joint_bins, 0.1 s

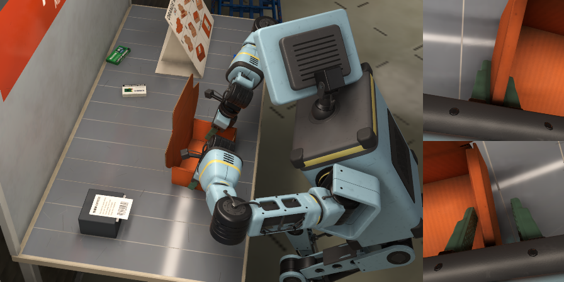R joints 141 35 -102 124 74 -82 96, 500 -124 837, 41 -4 -91, -9 -100 0, 47. L joints 139 35 -103 119 74 -75 82, 518 115 819, 38 -4 -92, -10 -100 1, 9. Torso joints 267. Base. Camera 338 1303 2213, 8 -71 -70, -98 -17 6

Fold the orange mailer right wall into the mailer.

128 128 128 128 128 128 128 18 128 128 128 128 128 128 128 15 128 128 128 128
